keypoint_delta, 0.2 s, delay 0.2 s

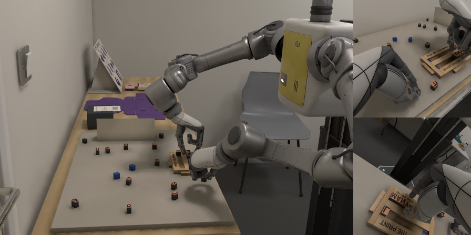R 59 517 1252, 0 100 0, 100 0 10, 12, tips 15 31 135, 16 72 136, 7 48 74, -11 44 65. L 96 527 1084, 8 86 51, 99 0 -15, 4, tips 16 -35 135, 17 -63 136, 7 -47 75, -11 -45 66. Base. Camera 577, 1 31 95, 100 -3 0

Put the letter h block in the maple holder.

R440488518503500492494500476t500501500i500497499m499499505r500499505 L494470549486499504494499500t501495499i501506498m500500499r500500500 B500500500
